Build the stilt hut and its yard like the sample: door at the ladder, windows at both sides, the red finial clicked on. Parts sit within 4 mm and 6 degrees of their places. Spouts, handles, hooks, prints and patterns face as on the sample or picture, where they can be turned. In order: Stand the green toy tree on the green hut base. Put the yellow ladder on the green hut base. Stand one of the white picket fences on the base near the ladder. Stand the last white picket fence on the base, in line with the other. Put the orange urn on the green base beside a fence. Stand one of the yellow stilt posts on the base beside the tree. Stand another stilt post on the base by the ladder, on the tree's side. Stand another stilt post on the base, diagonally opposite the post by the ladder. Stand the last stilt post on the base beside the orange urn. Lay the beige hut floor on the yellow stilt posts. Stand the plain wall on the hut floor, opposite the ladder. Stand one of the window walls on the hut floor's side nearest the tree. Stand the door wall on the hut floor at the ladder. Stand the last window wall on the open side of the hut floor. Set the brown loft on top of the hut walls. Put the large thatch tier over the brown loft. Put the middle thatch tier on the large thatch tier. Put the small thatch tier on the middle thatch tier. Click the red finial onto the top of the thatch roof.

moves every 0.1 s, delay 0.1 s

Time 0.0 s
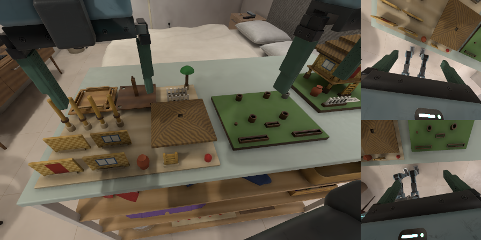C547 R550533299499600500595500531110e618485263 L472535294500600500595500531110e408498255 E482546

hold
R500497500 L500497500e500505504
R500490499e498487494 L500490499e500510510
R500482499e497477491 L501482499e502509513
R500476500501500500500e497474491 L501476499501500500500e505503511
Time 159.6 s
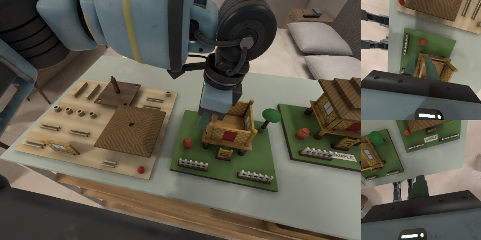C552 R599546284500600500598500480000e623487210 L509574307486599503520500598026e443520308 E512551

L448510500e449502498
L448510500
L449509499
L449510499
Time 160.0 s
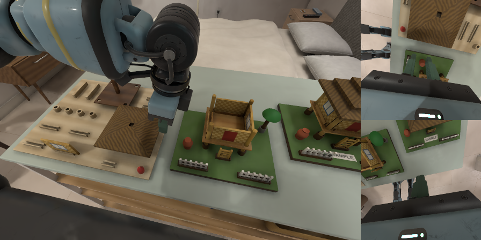C552 R599546284500600500598500480000e623487210 L483579307486599503520500598026e415522307 E511551

L449510500
L448510500
L448510500e451508476
L449510500e452507472
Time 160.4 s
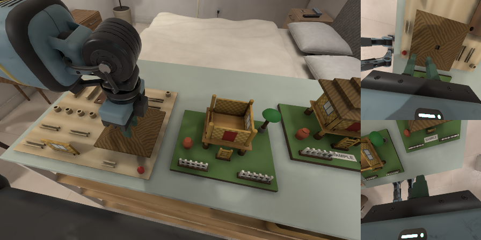C552 R599546284500600500598500480000e623487210 L461583307486599503520500598026e392527298 E511551

L449510500
L448510500
L448509500
L449509500
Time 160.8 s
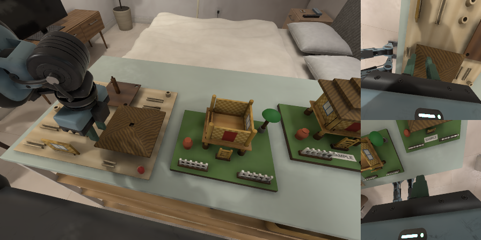C552 R599546284500600500598500480000e623487210 L438588307486599503520500598026e372532283 E511551

L449510500
L450510500
L454509500
L464507500
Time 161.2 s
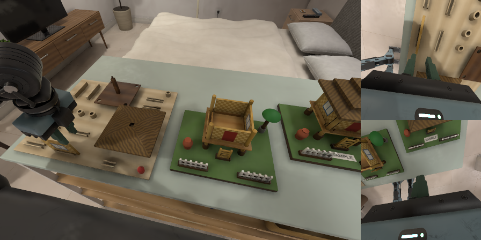C552 R599546284500600500598500480000e623487211 L419592306486599503520500598026e362536268 E511551

L474504500
L484503500
L491502500
hold
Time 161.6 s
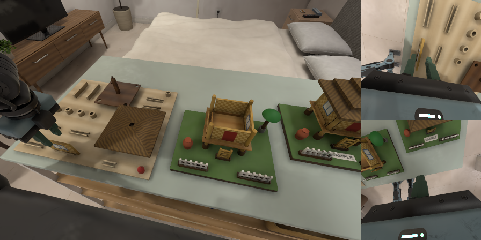C552 R599546284500600500598500480000e623487211 L408594306486599503520500598026e357539257 E511551

hold
hold
hold
hold
L500505499
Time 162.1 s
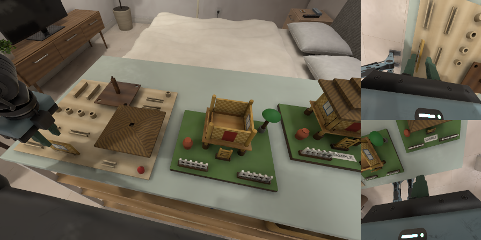C552 R599546284500600500598500480000e623487211 L408594306485599503520500598026e356539256 E511551

L500512499
L500516499499501501500
L500518499
L500516500500500500500
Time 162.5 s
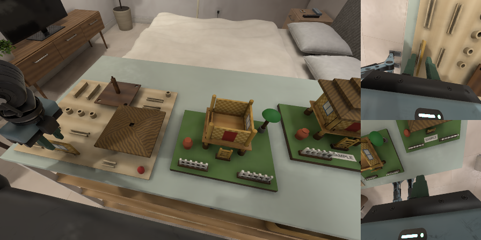C552 R599546284500600500598500480000e623487211 L408600306484599502521501598026e357540257 E512551

L500512500
L500506500
hold
hold
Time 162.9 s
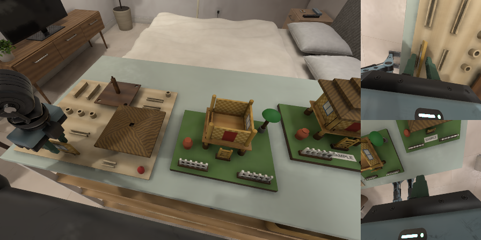C552 R599546284500600500598500480000e623487211 L408603306485599502521501598026e357540257 E512551

L500500500500500500474
hold
hold
hold
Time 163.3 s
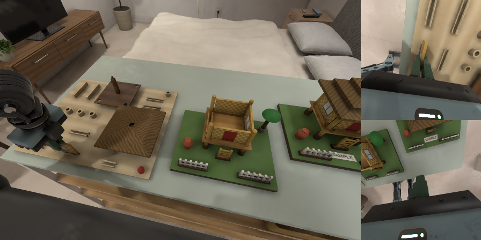C552 R599546284500600500598500480000e623487211 L408603306485599502521501598006e357540257 E512551

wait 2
L500492500
L500484500
L502479500500501500500
L506476501500502500500
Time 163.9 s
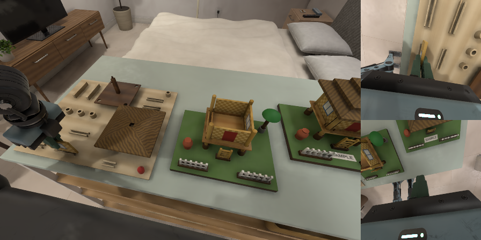C552 R599546284500600500598500480000e623487211 L408599306485599502521501598005e357540257 E511551

L512474502500505500500
Re500500499 L520474504500508500500e508490518
L530475505500512500500
L538477507500515500500
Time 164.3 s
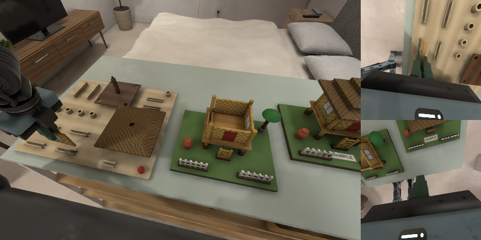C552 R599546284500600500598500480000e623487211 L415587307485599504530500595005e360536264 E512551

L543483507499517500500
L544489508499518500500
L544492508500518500500e528486535
L544493507500518499500
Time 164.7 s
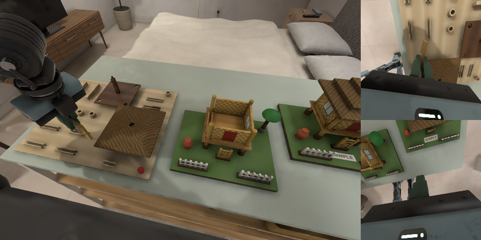C552 R599546284500600500598500480000e622487210 L433581310486599507554501584005e371530281 E511551

L543494507500517499500
L544495507500517499500
L544495507500518500500
L544494507500518500500e535489524
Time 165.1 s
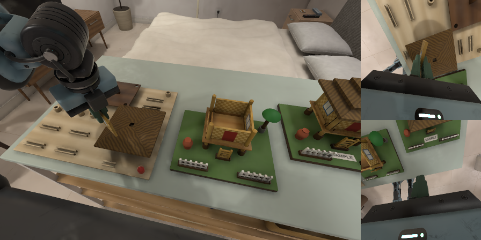C552 R599546284500600500598500480000e623487211 L450578313489599510572501569005e382527291 E511551

L543494507500518499500
L543494507500517499500
L544494507500517500500
L544494508501518500500
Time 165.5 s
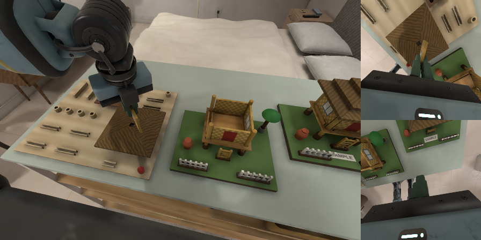C552 R599546284500600500598500480000e623487211 L469576317492599512588501547005e398524301 E511551

L544494507501518499500
L543494507500518499500
L543494507500518500500e538494508
L544494507500517500500
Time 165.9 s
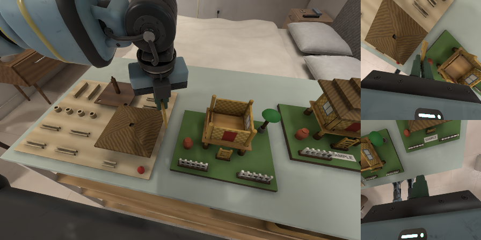C552 R599546284500600500598500480000e623487211 L489573320496599514598501521005e415523307 E511551

L544494507500517499500
L544494507500518499500
L542493506501517500500
L538495505501515500500
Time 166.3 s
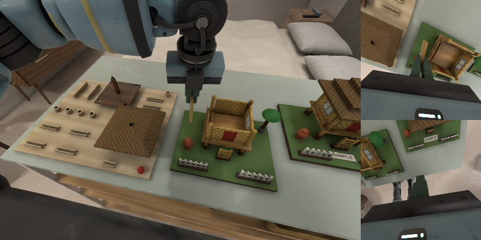C552 R599546284500600500598500480000e622487211 L508570323500599514600500494005e432521309 E511551

L523514503500509499500
L507534501
L499536501500501500500
L499526500
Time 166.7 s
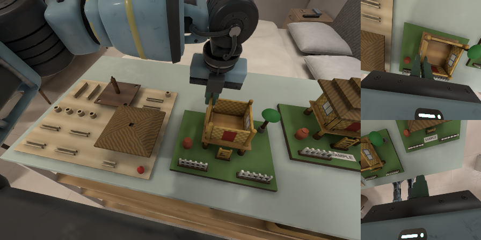C552 R599546284500600500598500480000e623487211 L519578324503599514598500480005e441527310 E511551

L500516499
L500509499
hold
hold
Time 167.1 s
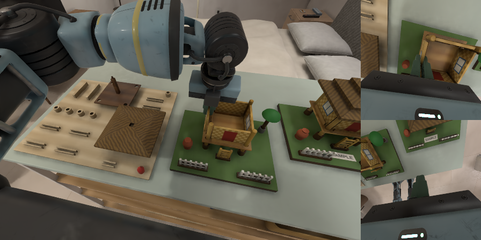C552 R599546284500600500598500480000e622487211 L519584324502599514598500479005e441529310 E511551

L500500500
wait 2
L501500500
L503501500500500499500
L505501500
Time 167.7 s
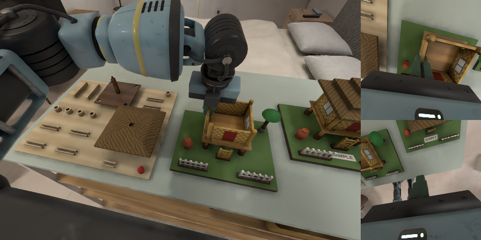C552 R599546284500600500598500480000e623487211 L519585324503599514598500479005e442530310 E512551

L505501500
L505502499501500500500
L504503499
L503504500
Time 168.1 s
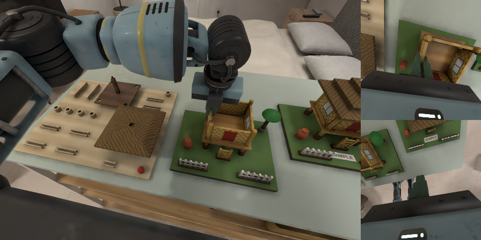C552 R599546284500600500598500480000e623487211 L521586324503599515598500480005e443530310 E512551

L501505500
L500505500
L500505500
L500506500
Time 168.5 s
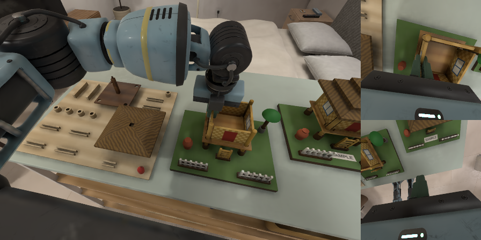C552 R599546284500600500598500480000e623487211 L522588324503599515598500479005e444531310 E512551

L500506500
L500504500
L500500500
hold
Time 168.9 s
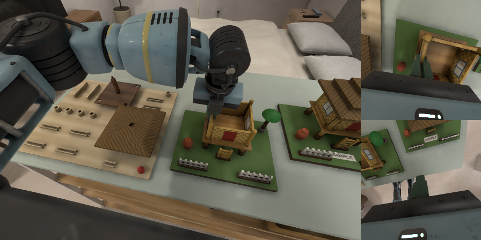C552 R599546284500600500598500480000e623487211 L522589324503599515598500480005e444532311 E511551

hold
hold
hold
hold
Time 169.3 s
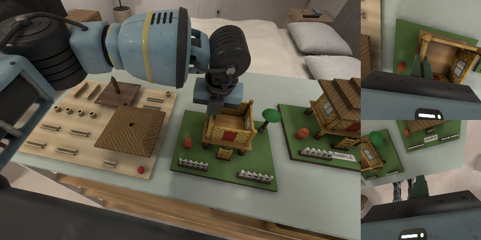C552 R599546284500600500598500480000e623487211 L522589324503599515598500479005e444532310 E512551

hold
L500500500500500500517
hold
hold
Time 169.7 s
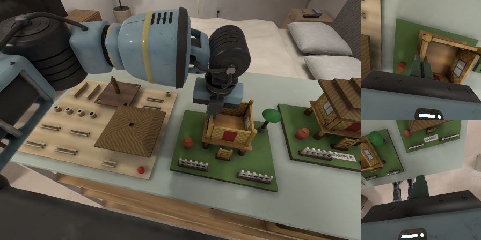C552 R599546284500600500598500480000e623487211 L522589324503599515598500480011e444532310 E512551

hold
hold
hold
hold
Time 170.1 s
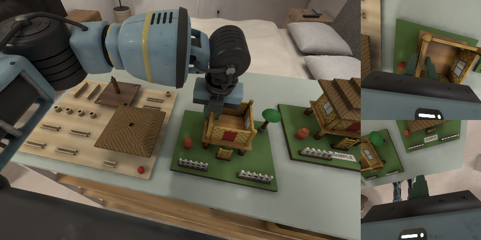C552 R599546284500600500598500480000e623487211 L522589324503599515598500480022e444532310 E512551

L500492500
L500484500
L499477500
L498473501500499500510
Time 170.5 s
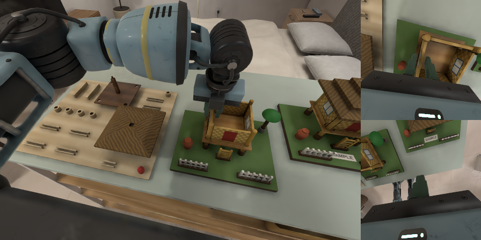C552 R599546284500600500598500480000e623487211 L522585324503599515598500479022e444530310 E512551

L492474504
L484479509499500500500
L472490515498500500500
L462499520498500500500
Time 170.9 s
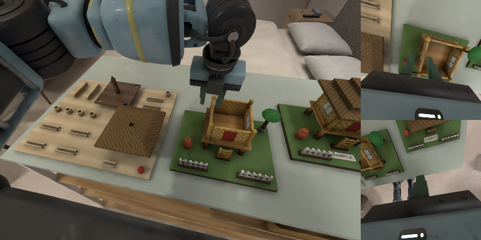C552 R599546284500600500598500480000e622487211 L518575326503599514598500480032e440525310 E511551

L457504522498500500500
L456505523498500501500
L456505523498500501500
L456505523498500501500
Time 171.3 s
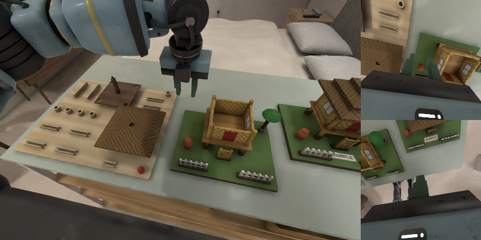C552 R599546284500600500598500480000e623487210 L500575335503599511598499480032e425527310 E512551

L455505523497500501500
L455505523e472501493
L456505523498500501500
L456505523498500501500
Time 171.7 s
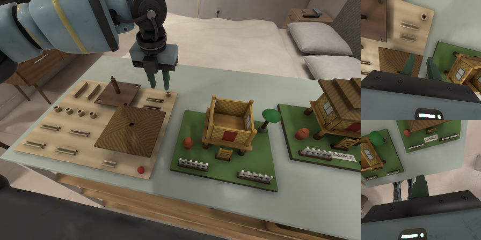C552 R599546284500600500598500480000e623487210 L478578347502600507598499480032e408529306 E512551

L456506523498500501500
L456505523498500500500
L455505523498499500500
L455505523498499501500
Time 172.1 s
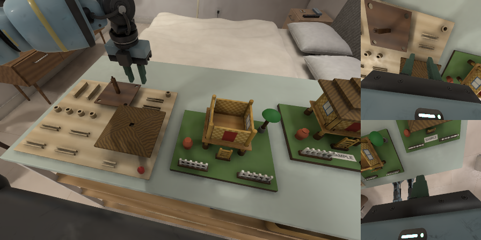C552 R599546284500600500598500480000e623487210 L461580355502600504598499480032e402532304 E512551

L458505522498500501500
L462504520498500501500
L470503516
L479502511
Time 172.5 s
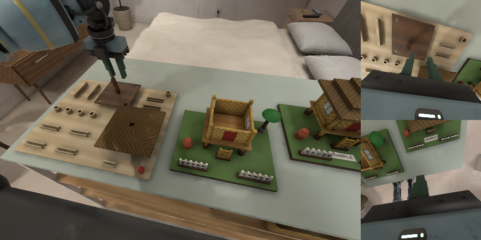C552 R599546284500600500598500480000e623487211 L442582365501600500598499481032e398533302 E511551

L487501507500500501500
L493501504
hold
L499500500500500500500
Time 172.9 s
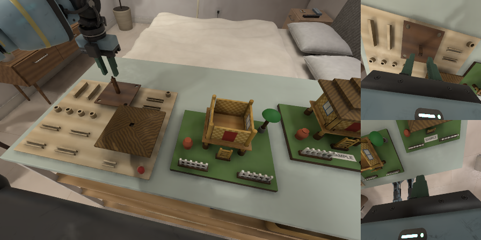C552 R599546284500600500598500480000e623487211 L436583368501600500598499481032e397534302 E512551

hold
hold
hold
L501505501
L501511501
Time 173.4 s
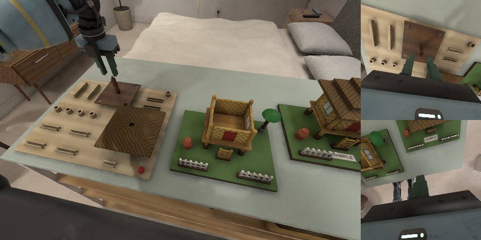C552 R599546284500600500598500480000e623487211 L436583368501600500598499481032e397534302 E512551

L500516501500501500500
L500518501
L500519500
L500518500
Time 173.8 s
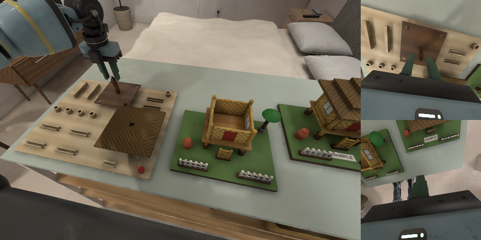C552 R599546284500600500598500480000e623487211 L436590369501600500598499480032e397537302 E512551

L500515500e500502500
L500511500
hold
L500502500
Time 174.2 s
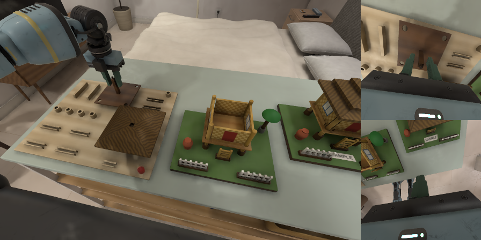C552 R599546284500600500598500480000e623487211 L436596369501600500598499480032e397539302 E512551

L500500500500500500468
hold
hold
hold
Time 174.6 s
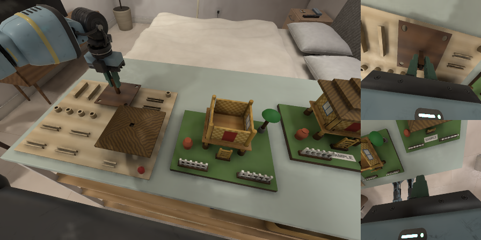C552 R599546284500600500598500480000e623487211 L436596369501600500598499480012e397539302 E511551

hold
hold
L500492500
L500483500
L501477500
